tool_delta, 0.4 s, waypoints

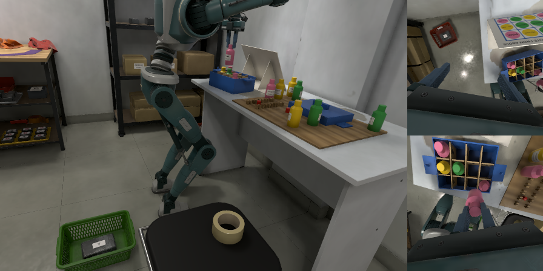R 155 120 1386, 0 100 0, 82 0 -57, 25. L 202 11 1810, 1 100 0, 9 0 -100, 110. Base. Camera 1119, 3 43 90, 100 -7 0

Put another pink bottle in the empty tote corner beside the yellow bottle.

R562391522502500464492 L500500500500500500500
